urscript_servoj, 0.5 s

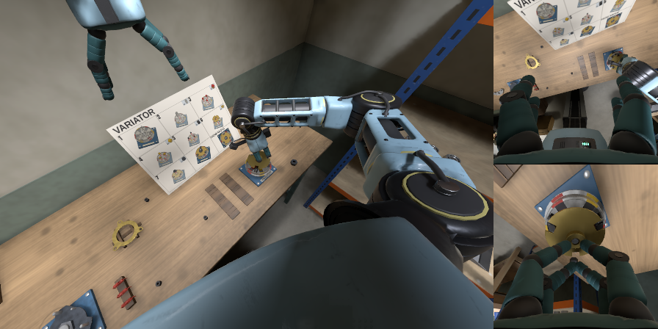R joints 72 50 -87 106 -111 101 -111, 433 -266 108, -8 -32 -94, 98 -22 0, 11, tips 18 -14 131, 19 14 132, -19 5 130, -19 -5 130. L joints 137 1 -115 59 -39 98 -39, 472 -4 454, 0 0 -100, 0 -100 0, 112, tips 19 66 131, 19 -66 131, -19 -66 131, -19 66 131. Torso joints 782. Base. Camera 117 -34 620, 49 -25 -83, -45 -89 0
servoj([1.2621, 0.8802, -1.5210, 1.8560, -1.9325, 1.7601, -1.9386]) # right
rq_move(229) # right
set_thumb([0.018, -0.014, 0.131]) # right
set_index([0.019, 0.014, 0.132]) # right
set_middle([-0.019, 0.005, 0.130]) # right
set_ring([-0.019, -0.005, 0.130]) # right
servoj([2.3881, 0.0237, -2.0049, 1.0352, -0.6884, 1.7094, -0.6838]) # left
rq_move(0) # left
set_thumb([0.019, 0.066, 0.131]) # left
set_index([0.019, -0.066, 0.131]) # left
set_middle([-0.019, -0.066, 0.131]) # left
set_ring([-0.019, 0.066, 0.131]) # left
set_torso([0.782])
set_base([0.000, 0.000, 0.0000])

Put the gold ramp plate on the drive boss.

servoj([1.2382, 0.8717, -1.5360, 1.8367, -1.9571, 1.7287, -1.9398]) # right
rq_move(255) # right
set_thumb([0.018, 0.008, 0.120]) # right
set_index([0.019, -0.020, 0.111]) # right
set_middle([-0.019, -0.021, 0.112]) # right
set_ring([-0.019, 0.021, 0.112]) # right
set_base([0.000, 0.000, -0.0003])
